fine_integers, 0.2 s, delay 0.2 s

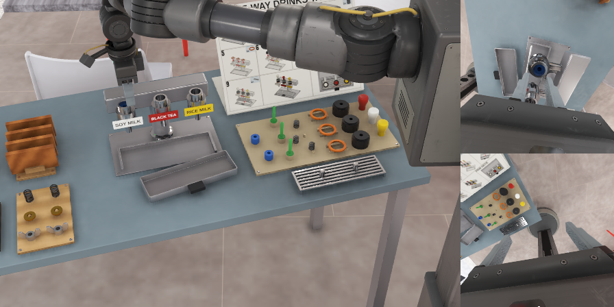R 457 -6 447, 0 0 -100, 0 -100 0, 110. L 401 741 204, 0 0 -100, 97 25 0, 32. Base. Camera -840 465 1131, 74 2 -67, 0 -100 -3
45703,-636,44735,31409,5,-12,11000,40062,74072,20369,19183,24839,52,3222,0,0,0

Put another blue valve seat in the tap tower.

45674,-698,44747,31418,4,-2,11000,42024,64848,20571,19175,24842,58,3222,7,1,-1
